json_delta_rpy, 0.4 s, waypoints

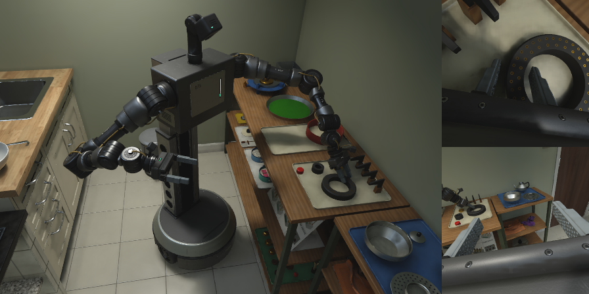R 413 -365 328, 83 56 -7, 56 -82 14, 110. L 734 345 34, 64 -4 -77, -5 -100 0, 46. Base. Camera 1031 -878 1061, -53 58 -62, 72 69 2

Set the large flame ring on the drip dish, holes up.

{"right": {"position": {"x": 0.3, "y": 0.1, "z": -0.1}}, "left": {"position": {"x": 0.1, "y": -0.2, "z": 0.6}, "rotation": {"roll": 0.0, "pitch": -0.1, "yaw": 0.0}, "grip": 0.00}}
